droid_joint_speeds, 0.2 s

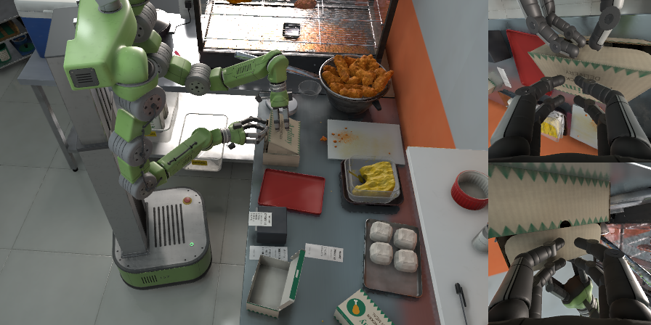R joints -39 -26 9 106 99 32 161, 495 -6 111, 97 21 -15, -20 98 8, 14, tips 19 -15 146, 18 15 146, -18 15 146, -18 -14 146. L joints -16 14 36 66 154 131 53, 564 -34 140, 7 -40 -91, 24 90 -37, 13, tips 18 14 147, 18 -15 146, -18 -15 147, -18 15 147. Torso joints 667. Base. Camera 225 -1218 1391, 10 63 -77, 99 -16 -1

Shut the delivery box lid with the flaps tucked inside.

[-0.06, 0.00, -0.06, -0.01, -0.17, 0.05, 0.17, 0.88, 0.000, 0.000, 0.000, 0.000, 0.000, 0.000, 0.000, 0.000, 0.000, 0.000, 0.000, 0.000, 0.00, -0.06, -0.05, 0.05, 0.06, -0.10, 0.04, 0.89, 0.000, 0.000, 0.000, 0.000, 0.000, 0.000, 0.000, 0.000, 0.000, 0.000, 0.000, 0.000, 0.000, 0.000, 0.000, 0.00]
